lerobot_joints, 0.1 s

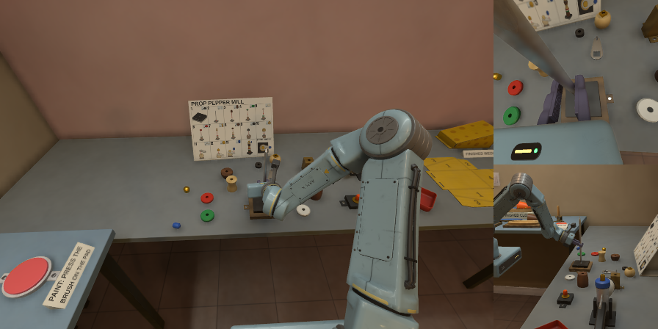R joints 26 52 48 131 41 -73 158, 605 82 139, 89 6 -46, 8 -100 2, 20. Torso joints 571. Camera 25 181 738, 75 -3 -66, -5 -100 0
{"j1.pos": 26.4, "j2.pos": 52.2, "j3.pos": 47.9, "j4.pos": 130.6, "j5.pos": 41.4, "j6.pos": -73.4, "j7.pos": 157.8, "grip.pos": 28, "t1.pos": 570.7}

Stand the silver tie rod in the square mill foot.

{"j1.pos": 28.7, "j2.pos": 47.8, "j3.pos": 49.5, "j4.pos": 131.8, "j5.pos": 41.3, "j6.pos": -68.5, "j7.pos": 156.2, "grip.pos": 51, "t1.pos": 570.8}
